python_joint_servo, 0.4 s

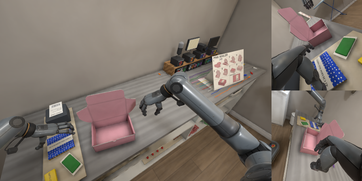R joints 10 51 -6 126 79 -84 -28, 472 -209 1002, -1 1 -100, 36 93 0, 39, tips 16 19 124, 26 75 125, 6 75 125, -15 75 121. L joints 23 61 -30 93 95 -64 -59, 541 294 867, 1 0 -100, -28 96 -1, 96, tips 17 37 106, 32 -130 106, 6 -131 107, -20 -130 104. Torso joints 711. Base. Camera 131 -25 1475, 73 -22 -65, -29 -96 0
right.servo_j([0.179, 0.882, -0.101, 2.197, 1.378, -1.466, -0.484])
right.gripper.move(0.039)
right.move_thumb(0.016, 0.019, 0.124)
right.move_index(0.026, 0.075, 0.125)
right.move_middle(0.006, 0.075, 0.125)
right.move_ring(-0.015, 0.075, 0.121)
left.servo_j([0.395, 1.068, -0.523, 1.628, 1.665, -1.108, -1.026])
left.gripper.move(0.096)
left.move_thumb(0.017, 0.037, 0.106)
left.move_index(0.032, -0.130, 0.106)
left.move_middle(0.006, -0.131, 0.107)
left.move_ring(-0.020, -0.130, 0.104)
torso.move(0.711)
base.move(0.000, 0.000, 0.000)

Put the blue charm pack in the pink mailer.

right.servo_j([0.177, 0.881, -0.101, 2.197, 1.377, -1.465, -0.485])
right.move_middle(0.006, 0.074, 0.125)
right.move_ring(-0.015, 0.074, 0.121)
left.servo_j([0.401, 1.011, -0.582, 1.535, 1.654, -1.060, -1.099])
left.move_thumb(0.017, 0.037, 0.107)
left.move_index(0.031, -0.130, 0.106)
left.move_middle(0.006, -0.131, 0.108)
torso.move(0.712)
